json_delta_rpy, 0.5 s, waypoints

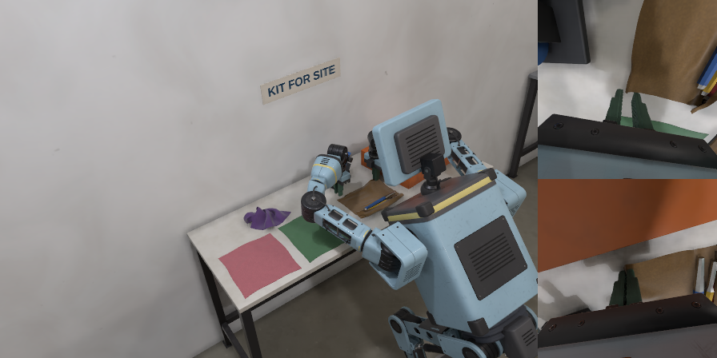R 584 -109 27, -1 0 -100, -100 -4 1, 2. L 582 112 48, 0 2 -100, -100 -2 0, 16. Base. Camera -668 1016 1213, 75 -34 -56, -49 -86 -13

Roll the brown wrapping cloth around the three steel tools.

{"right": {"position": {"x": 0.1, "y": -0.1, "z": 0.0}, "rotation": {"roll": -0.3, "pitch": 0.0, "yaw": 0.8}, "grip": 0.00}, "left": {"position": {"x": 0.0, "y": -4.6, "z": -33.9}}, "base": {"forward": -0.1, "left": -0.3, "turn_left": 0.0}}
